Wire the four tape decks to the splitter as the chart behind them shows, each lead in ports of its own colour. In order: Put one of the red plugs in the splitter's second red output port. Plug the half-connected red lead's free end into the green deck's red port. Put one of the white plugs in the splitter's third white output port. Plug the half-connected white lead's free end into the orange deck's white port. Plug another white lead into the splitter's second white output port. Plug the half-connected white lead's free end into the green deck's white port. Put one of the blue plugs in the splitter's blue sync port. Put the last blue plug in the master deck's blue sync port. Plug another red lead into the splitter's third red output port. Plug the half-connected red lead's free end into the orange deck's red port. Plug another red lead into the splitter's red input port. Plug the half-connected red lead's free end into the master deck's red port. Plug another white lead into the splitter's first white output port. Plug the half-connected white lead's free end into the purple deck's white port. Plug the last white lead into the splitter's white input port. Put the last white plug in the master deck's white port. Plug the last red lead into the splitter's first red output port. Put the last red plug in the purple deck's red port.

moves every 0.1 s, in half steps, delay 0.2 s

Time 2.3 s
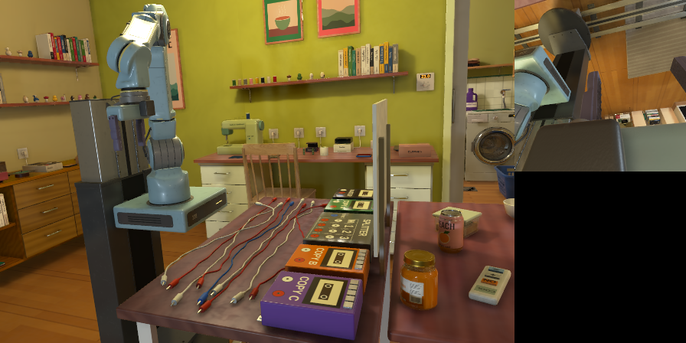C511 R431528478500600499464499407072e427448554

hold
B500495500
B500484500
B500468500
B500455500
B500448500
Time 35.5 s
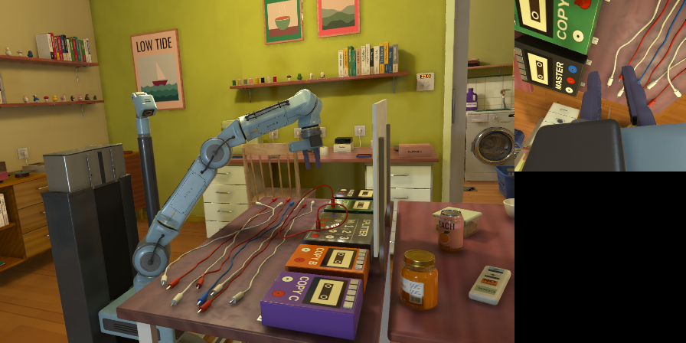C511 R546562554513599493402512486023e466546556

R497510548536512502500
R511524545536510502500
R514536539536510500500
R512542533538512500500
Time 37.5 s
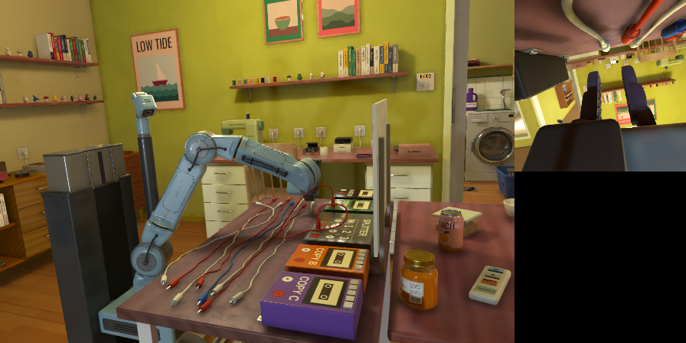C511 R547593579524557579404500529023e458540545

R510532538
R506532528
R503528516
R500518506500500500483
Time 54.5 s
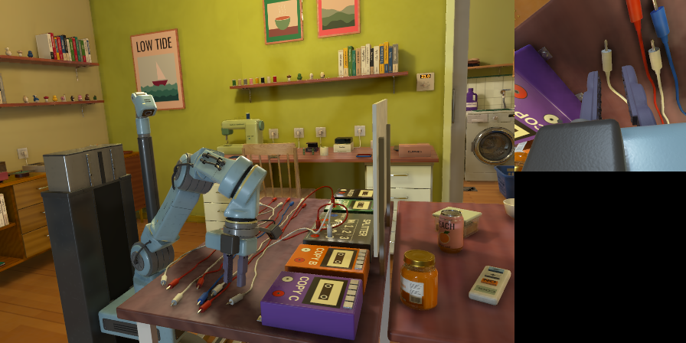C511 R488594423489598486421501562023e458553503

R500500500500502500500
hold
hold
R500516502500500500494
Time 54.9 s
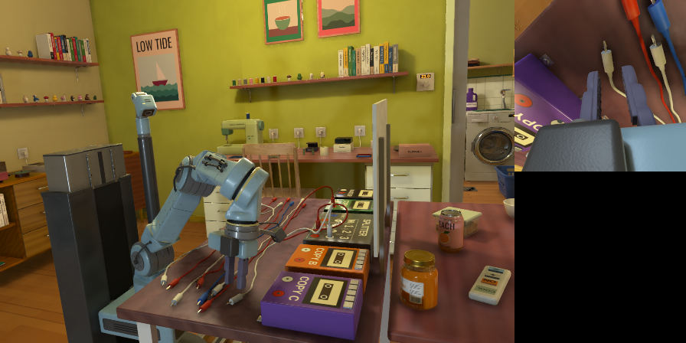C511 R488595423488598487426500568023e459555502

R500530502500502500500
R502534502
R500530500
R500522500
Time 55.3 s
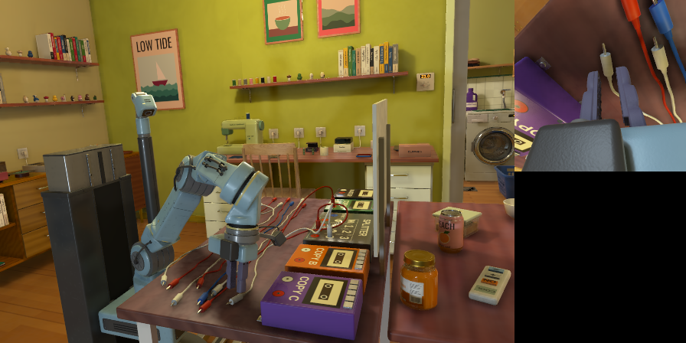C511 R488598423488599487427500568017e459554502

R500514502500500500483
R498506502
R496502502
R496502502
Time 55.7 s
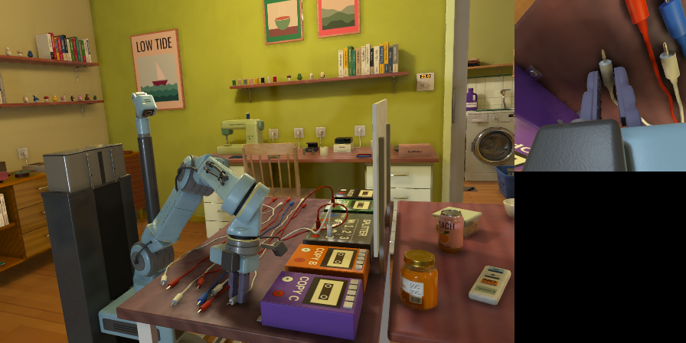C511 R488603423488598487427500568012e460554503

hold
hold
hold
R500484500
R500464500502502498500
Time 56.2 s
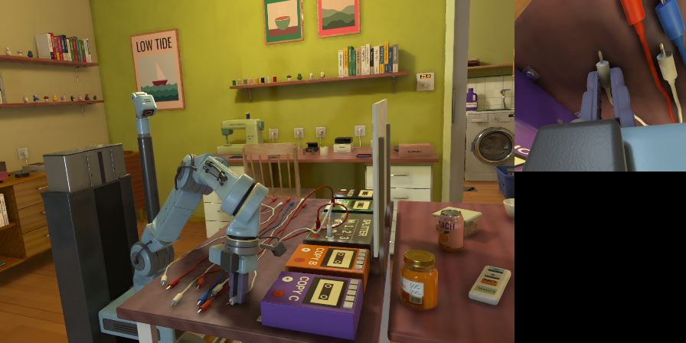C511 R488603424488598487427500568011e460554504

R500448502507506486500
R504444506515510473500
R511446511518510469500
R519450517518510469500
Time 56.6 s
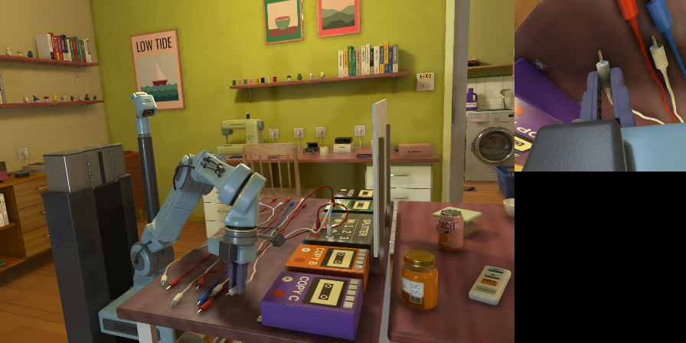C511 R488596424492599490428502570011e458553502

R527454525516512469500
R532458528516512467500
R534462530518512467500
R534464530518512467500
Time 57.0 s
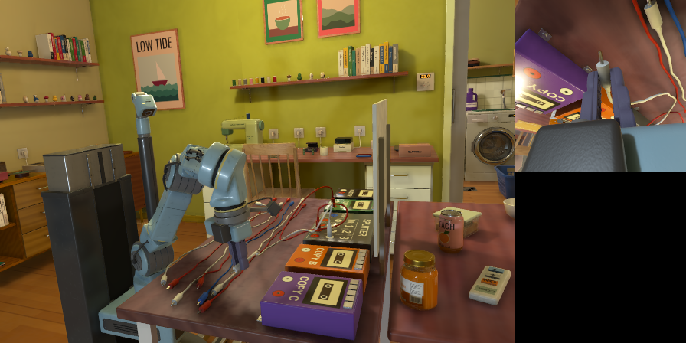C511 R492585427515599502436508576011e452552499

R536464532516512467500
R536464532516512469500
R536466530516512469500
R538470530518512467500
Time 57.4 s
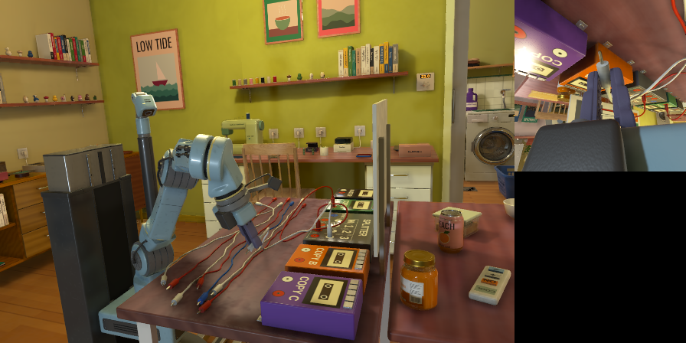C511 R499577434539591512446513583011e448548501

R538470532518512467500
R540472534516512469500
R542476534516512469500
R544480532516512467500
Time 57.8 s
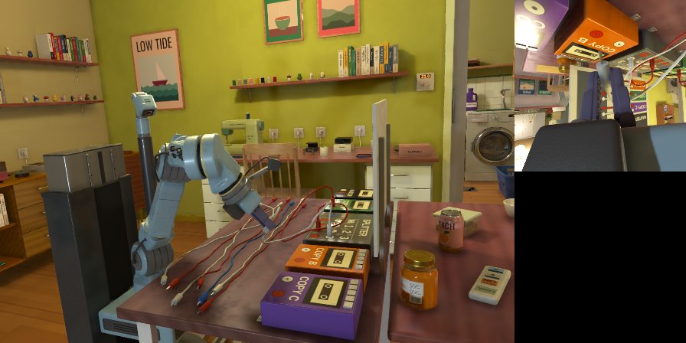C511 R506571440559579518455513588011e445544505

R546486532516512467500
R546490532516512469500
R546500532516512469500
R542514528516512469500
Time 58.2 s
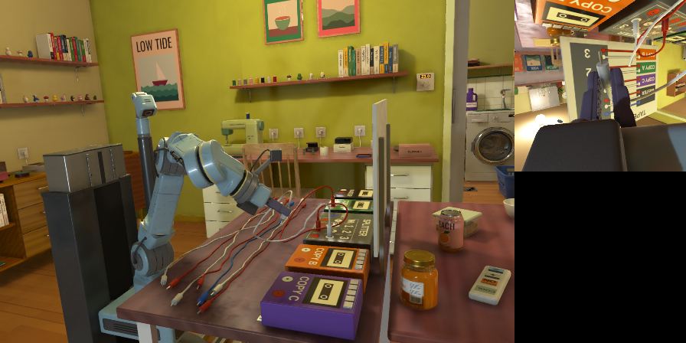C511 R516566447577560520466512593011e443541511

R531532520516512467500
R519546513516512467500
R506554506516510471500
R500554502513508477500
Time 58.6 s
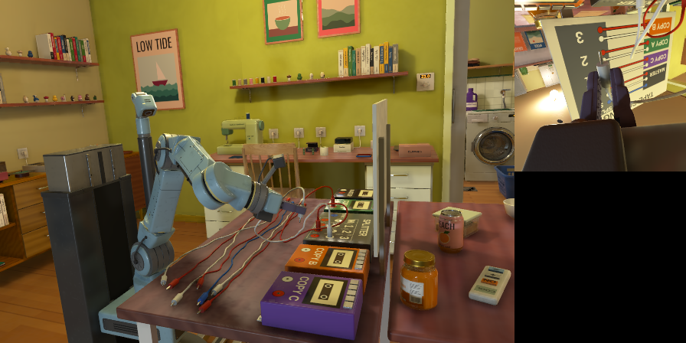C511 R526569454592535519478506597011e443539516

R500546498507504488500
R500532500
R500518500
hold
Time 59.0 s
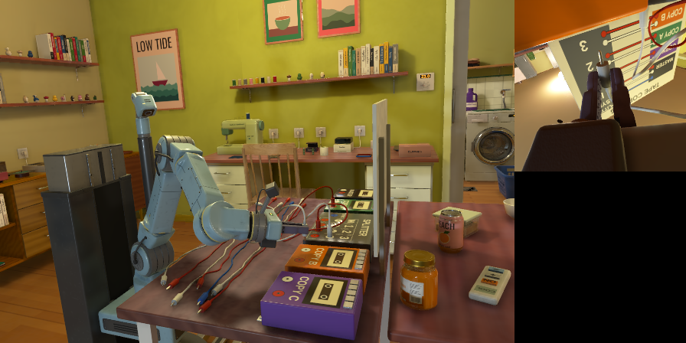C511 R527580455597517515484500599011e444540514

hold
hold
R500504500
R500510500
R502514500
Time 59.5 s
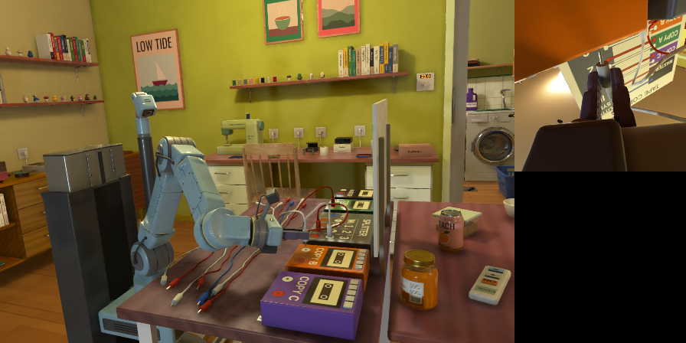C511 R527582455597517516484500599011e444541513

R500516500
R500522500
R500530500500500502500
R502532500500500506500
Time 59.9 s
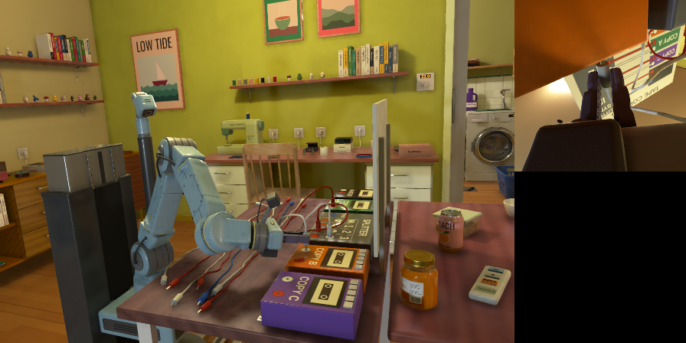C511 R527585455597517516484500599011e445541512

R502528500
R502528500498500508500
R502526500
R502514500500500506500
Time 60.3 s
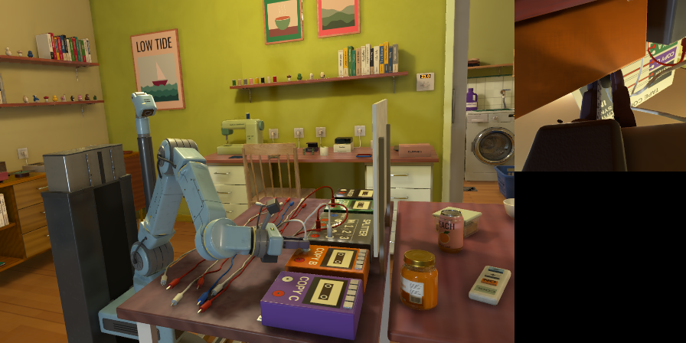C511 R527587455597517516484500599011e446542511

R500504500500500502500
R500500500
hold
hold
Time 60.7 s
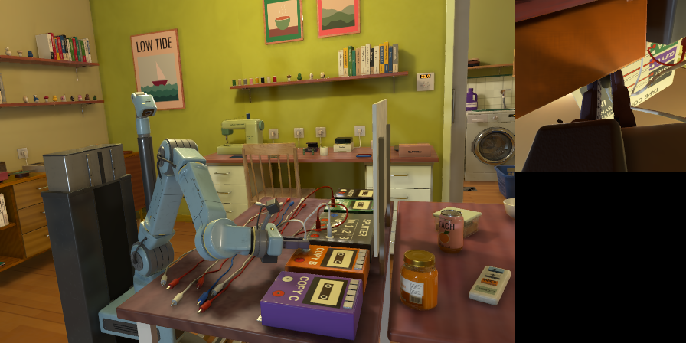C511 R527587455597517516484500599011e446542511

R500500500500500500510
R500500500500500500508
hold
hold
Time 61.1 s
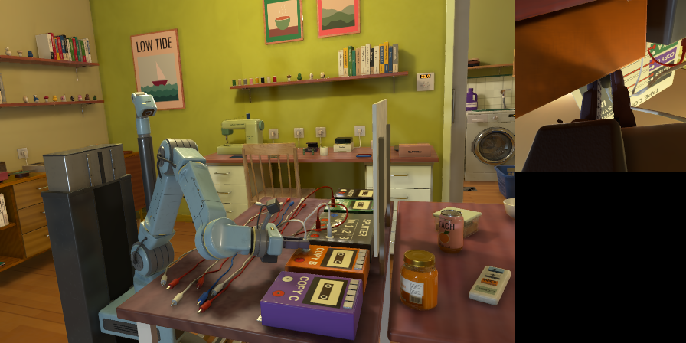C511 R527587455597517516484500599011e446542512

R500500498
R498498496
R486496493500500500504
R469490492
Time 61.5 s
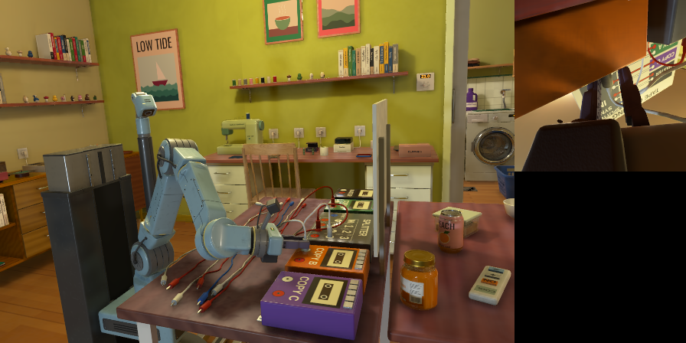C511 R527587454597517516484500599019e446542511

R458482492496496500500
R452476495488490501500
R458476494480484501500
R474480497474480501500
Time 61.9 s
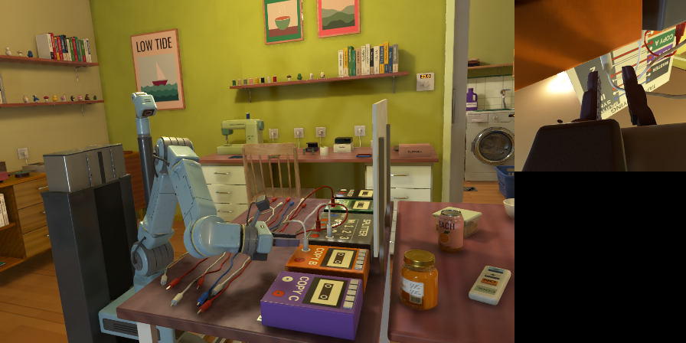C511 R520585453597518517482502598023e443540511

R486486499472476504500
R488486501472476504500
R486484501470476502500
R488482503470476502500
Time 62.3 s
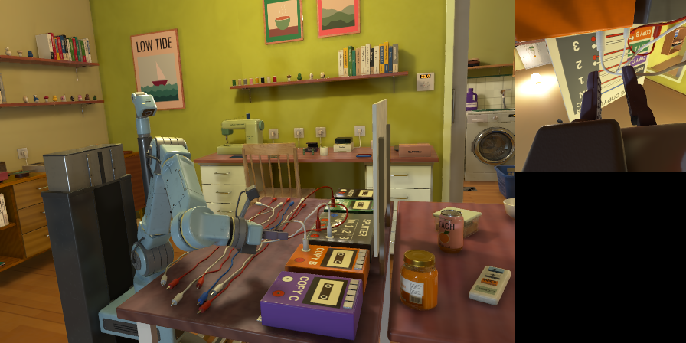C511 R514581452593524528467520592023e439540509

R490482503472476504500
R490482505472476504500
R490482505470476504500
R490482503470476502500
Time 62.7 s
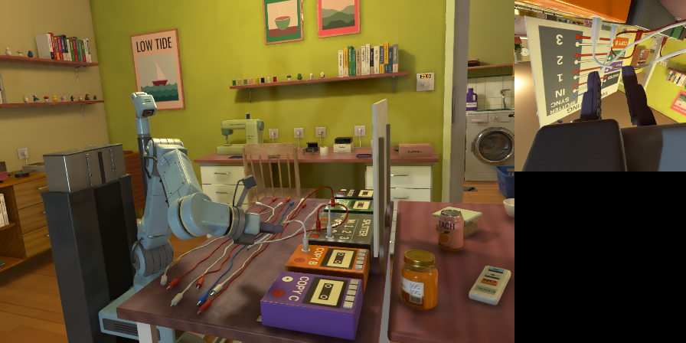C511 R511577453586534538451538578023e438541507

R492482504472476502500
R492482504472476504500
R490482505470476504500
R490482505470476504500
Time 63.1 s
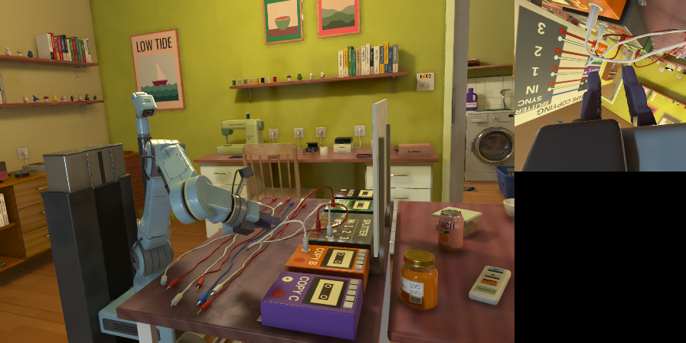C511 R509573454578544544438552558023e437541505

R492482506470476502500
R492482506472474502500
R490482505472476504500
R492482504470476504500
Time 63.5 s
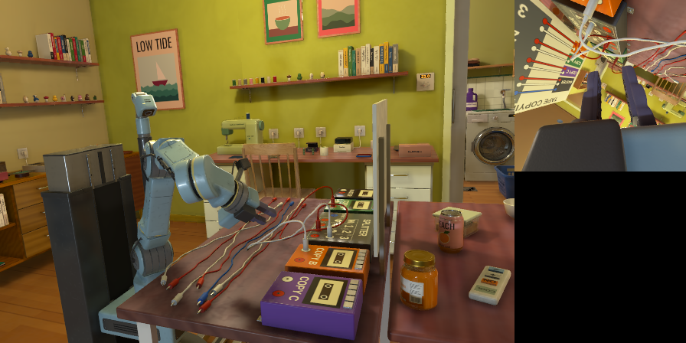C511 R507569455569556546428561533023e437541504

R490480505470476502500
R490484505472476502500
R488484505470476504500
R490484505470476504500
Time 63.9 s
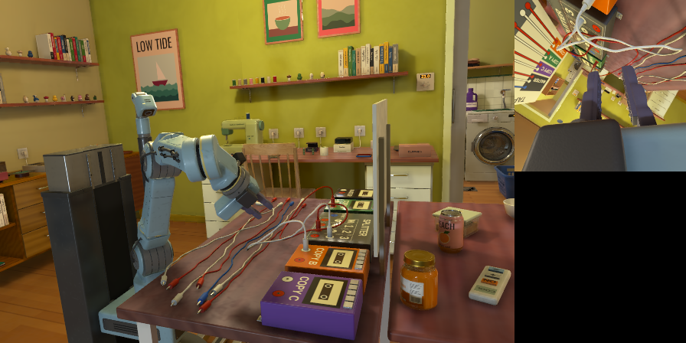C511 R505565456559568544423564505023e437542504

R488484503470476504500
R488486501472476502500
R486486501472476502500
R486488497470476504500
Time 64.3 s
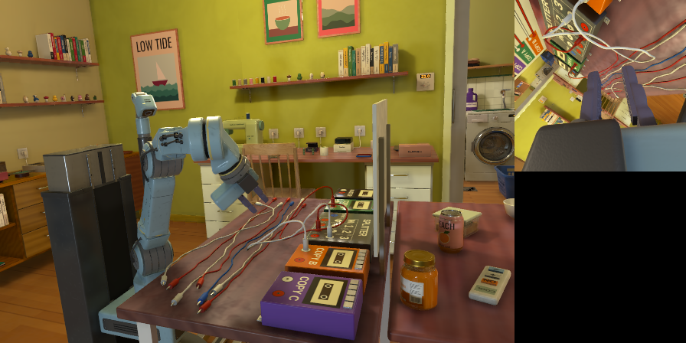C511 R503562457550578537423560477023e436541505

R484490497470476504500
R484494493470476504500
R484496493470476502500
R485504489470476502500
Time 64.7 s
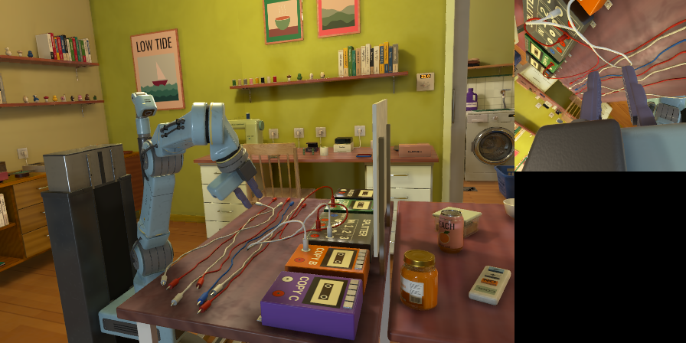C511 R500559456543586529427551454023e436540506

R485508489470476504500
R487510489470476504500
R485512491470476504500
R485514489470476504500
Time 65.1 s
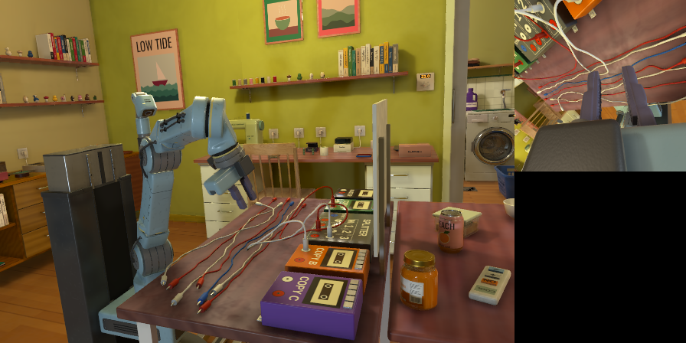C511 R497560454537592516437537432023e434538509

R485514491470476502500
R486516493472478502500
R486516493472478504500
R488516493472476506500
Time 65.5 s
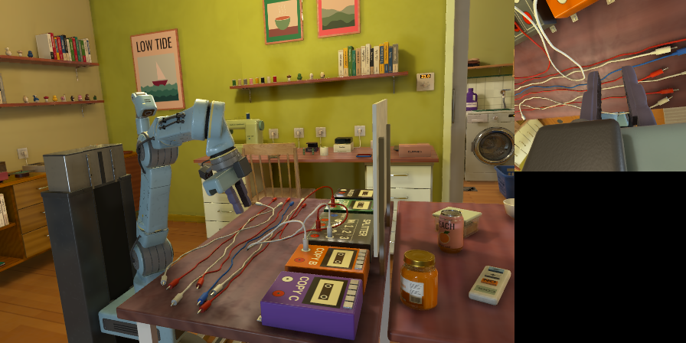C511 R493563452533594499452516414023e431535515

R486516493477474511500
R486516495483474519500
R488518495487474525500
R486518495489474527500
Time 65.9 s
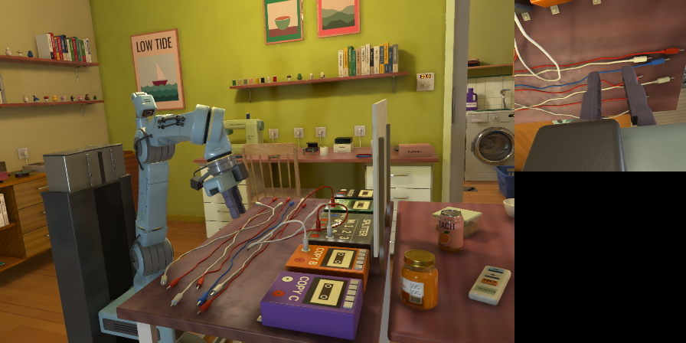C511 R490567450528595488469497405023e428533520

R486518495489476527500
R486518497489476527500
R488518499489474527500
R488518497489474527500
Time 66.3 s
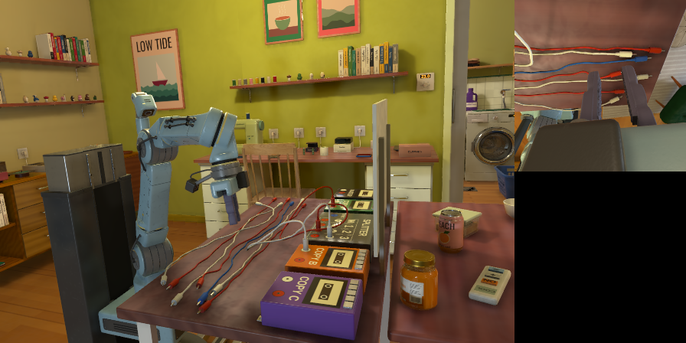C511 R487570449511598483489484402023e430533519

R488518497489474527500
R486518495487474525500
R488518497487474525500
R488518497489474527500
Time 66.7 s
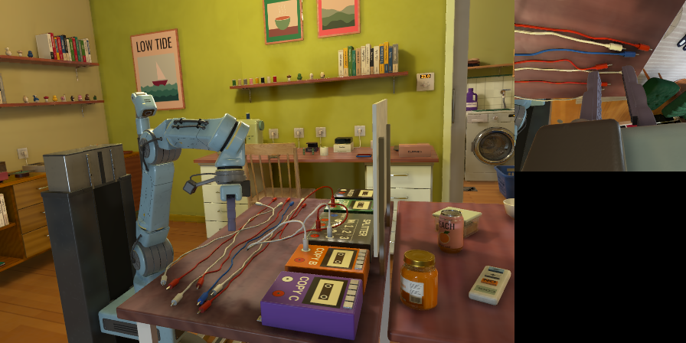C511 R485574448497597477510478403023e432534520

R490518497489476527500
R490516497489476525500
R490516495489474527500
R490518495489474527500
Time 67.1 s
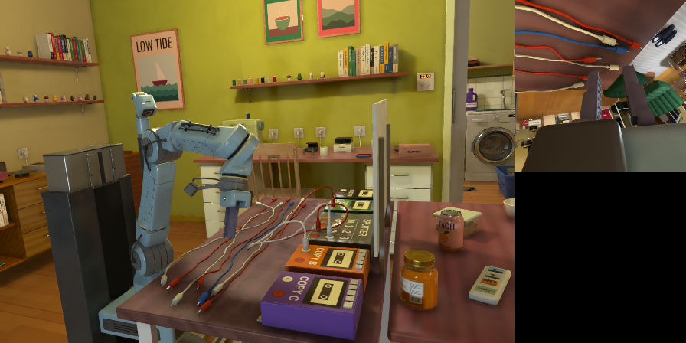C511 R482578447483592466535474410023e433534521

R492520494487474527500
R490518495487474525500
R494518494489474525500
R494518494489476527500
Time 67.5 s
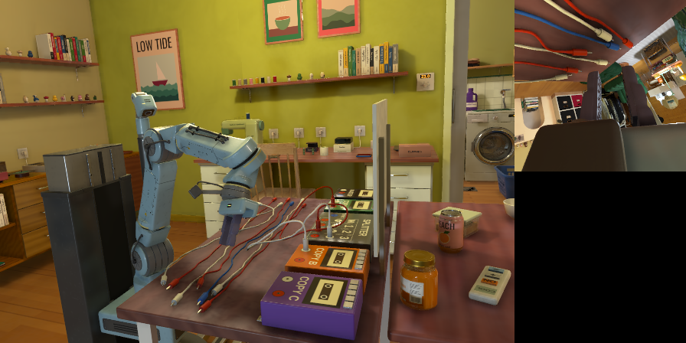C511 R480582446473584454557476422023e434533523

R494518494489476527500
R494518494489474527500
R496518492489474525500
R498518494489474527500
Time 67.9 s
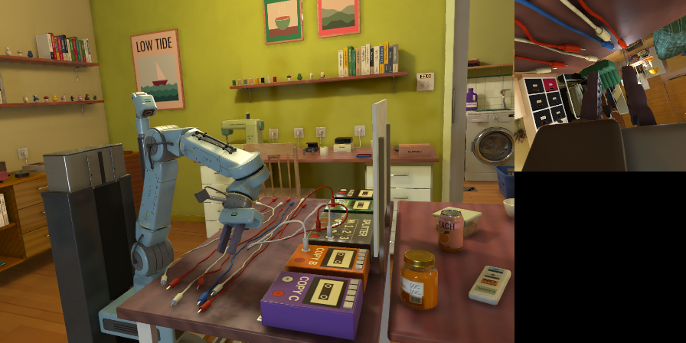C511 R478586445467576444573482434023e434533525

R498518494489474527500
R498518494489476525500
R496518494491482519500
R498518494495488510500
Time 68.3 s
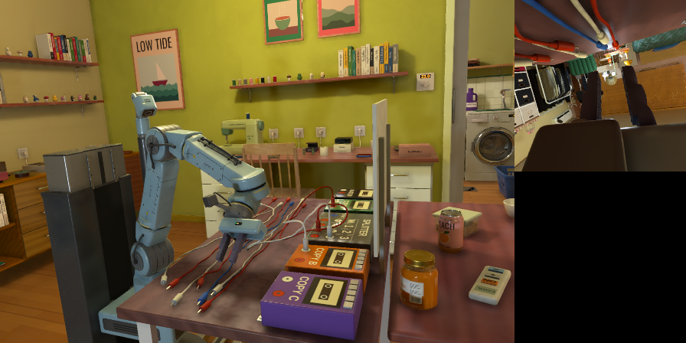C511 R478590443466563430588495452023e435533526

R498514496
R498508498
R500502500500500500500
hold
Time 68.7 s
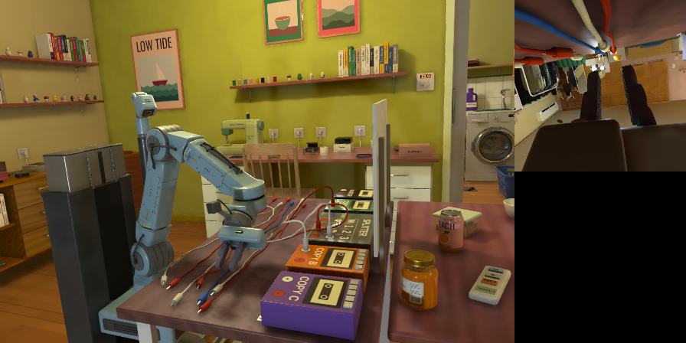C511 R477593442467558425591500459023e435533526

hold
hold
R493510482500498500491
R486520467
R484526465500498500500
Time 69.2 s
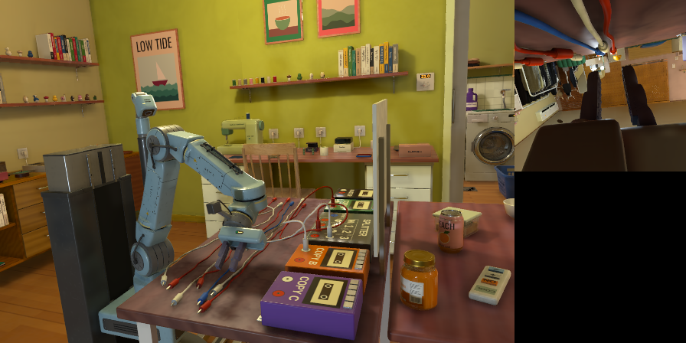C511 R477594442467558425591500459023e435533526

R487526475
R493524484
R498520494
R498512498
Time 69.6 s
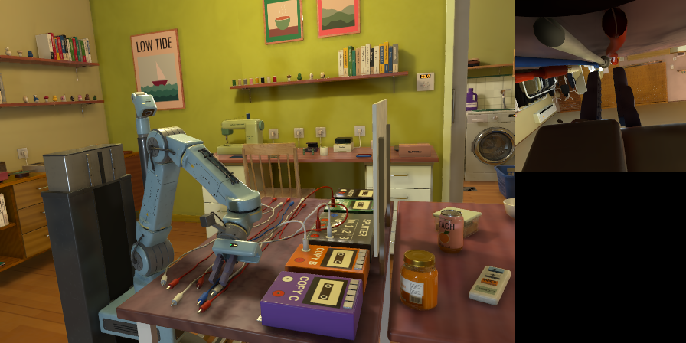C511 R474599436468558425592500460014e436534523

R500506500500500500486
hold
hold
hold
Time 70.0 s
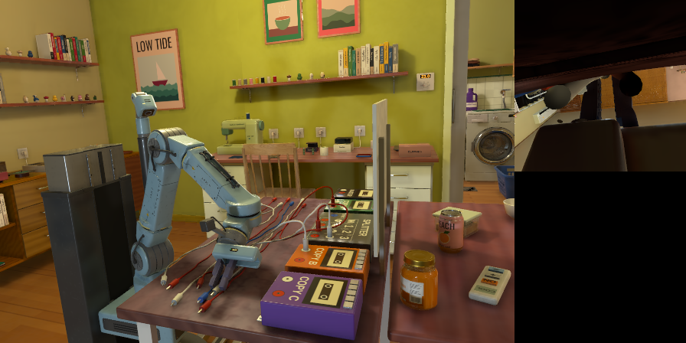C511 R474601435468557424592499461012e437535522

hold
hold
hold
hold
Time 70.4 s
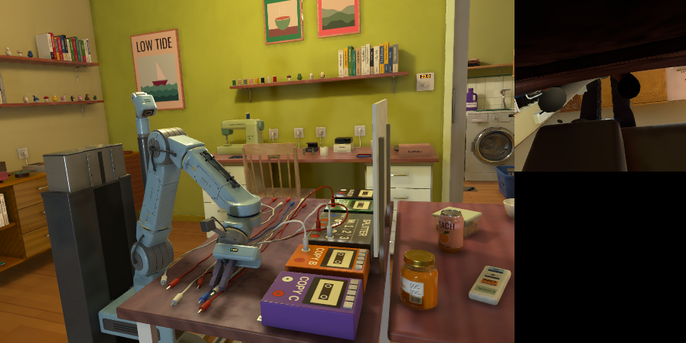C511 R474601435468557424592499461011e437535522

R502488498
R504466498504502500500
R510444503509506489500
R517432511517510481500
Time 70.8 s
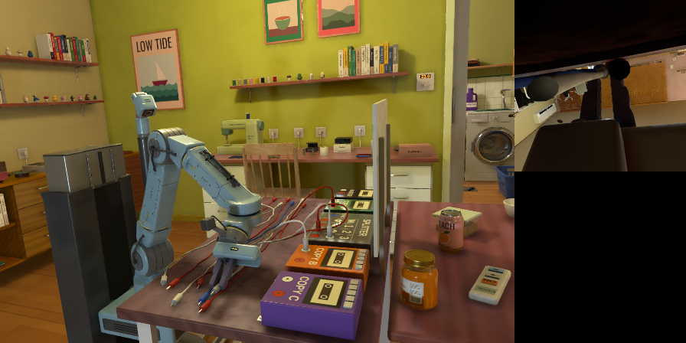C511 R475599435468558425592500460011e437535522

R528436527523512477500
R534448542525514475500
R539456554523514475500
R541462558523514477500
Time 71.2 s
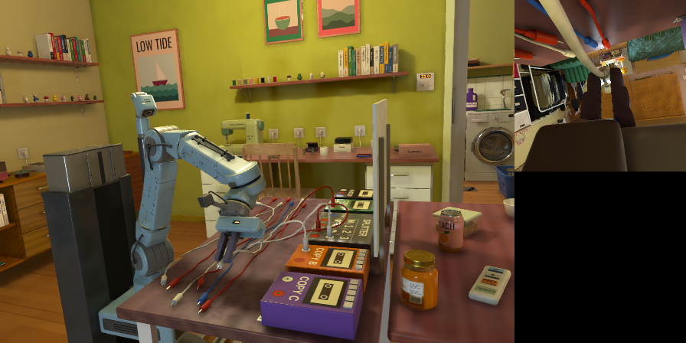C511 R479586439472571436588493453011e434533524

R541466558523514477500
R541468556523514477500
R543468558525514475500
R547470555525514477500
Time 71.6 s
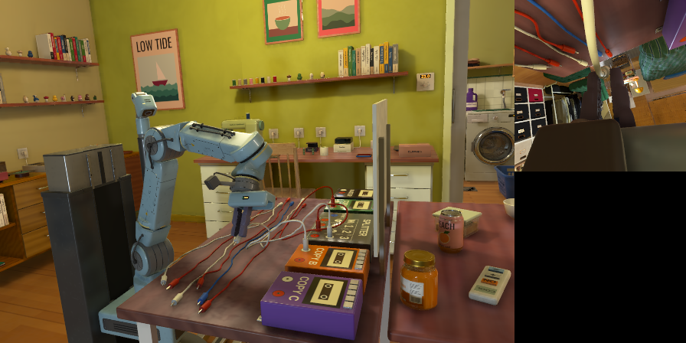C511 R487578450479584450582487444011e434533526

R551470553523514477500
R555474551523514477500
R557476549523514475500
R563480545525514475500
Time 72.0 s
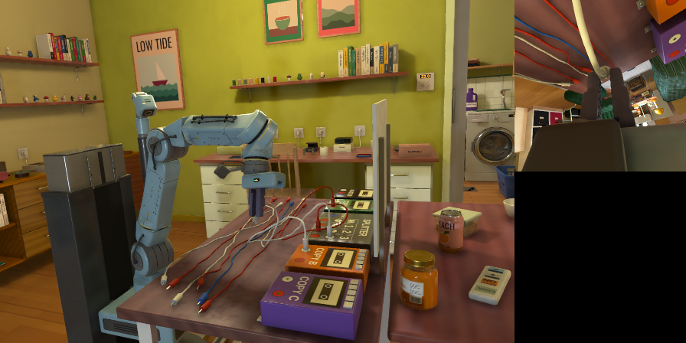C511 R498571463493595469571483432011e436533525

R566484540525514477500
R570488538523514475500
R572490534523514475500
R574492530523514475500
